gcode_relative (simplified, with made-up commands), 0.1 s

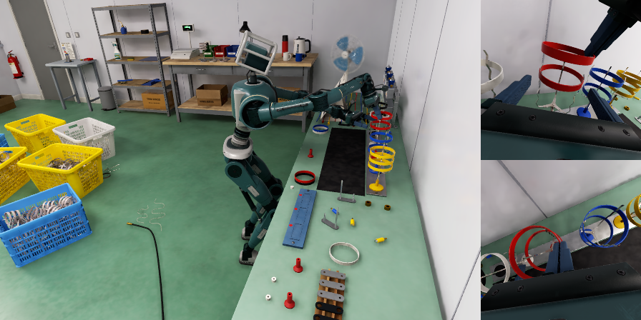R 685 -150 268, 44 -21 -87, -43 -90 0, 1. L 669 -70 202, 76 -64 -9, -65 -76 1, 110. Base. Camera 113 -1751 887, -9 88 -47, 100 7 -6

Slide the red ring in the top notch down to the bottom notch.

T1 G91 G1 X0.1 Y0.5 Z-1.2 A0.0 B0.0 C0.0 S0.4
T2 G91 G1 X10.4 Y-8.8 Z0.1
